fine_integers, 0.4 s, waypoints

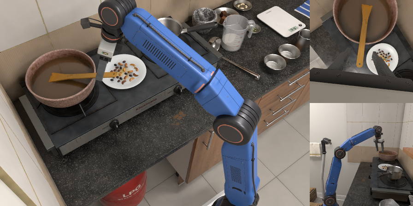R 840 219 1140, 21 21 -96, 73 -68 0, 76. Camera 111 498 1954, 49 -34 -80, -57 -82 0
84049,21876,113987,-27496,-11909,-4186,7642

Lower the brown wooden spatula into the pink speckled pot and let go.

79138,16763,117862,-26127,-11308,-7086,7642
